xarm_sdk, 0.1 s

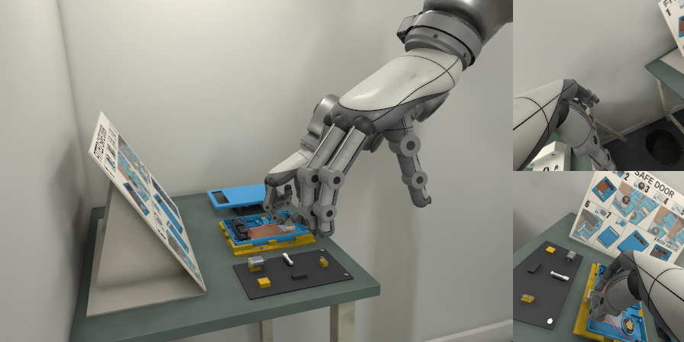R 551 -366 52, 5 14 -99, 97 -26 1, 1, tips 18 39 122, 19 64 124, 7 47 73, -11 45 64. L 673 49 252, 0 0 -100, -100 0 0, 104, tips 9 10 133, 25 -112 135, 6 -113 135, -11 -113 131. Base. Camera 924 383 410, -36 -89 -29, -92 39 -4
right.set_servo_cartesian([551.1, -366.1, 52.3, 179.6, -8.7, 75.1])
right.set_gripper_position(6)
right.move_thumb(17.7, 38.7, 122.3)
right.move_index(18.8, 63.8, 124.1)
right.move_middle(7.0, 47.5, 72.8)
right.move_ring(-10.6, 44.6, 64.4)
left.set_servo_cartesian([672.7, 49.0, 252.2, 179.9, 0.1, -90.0])
left.set_gripper_position(850)
left.move_thumb(8.8, 9.9, 133.1)
left.move_index(24.9, -112.5, 134.8)
left.move_middle(6.5, -112.5, 135.3)
left.move_ring(-11.4, -113.2, 131.3)
base.move(0.0, 0.0, 0.0)

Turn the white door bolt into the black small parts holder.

right.set_servo_cartesian([552.0, -316.7, 47.1, 179.8, -8.2, 75.0])
right.set_gripper_position(0)
right.move_thumb(17.7, 43.7, 120.3)
right.move_index(19.8, 58.8, 122.1)
right.move_middle(7.0, 47.6, 72.1)
right.move_ring(-10.6, 45.6, 63.4)
left.set_servo_cartesian([672.7, 48.7, 252.2, 179.9, 0.1, -90.0])
base.move(0.1, -0.1, 0.0)
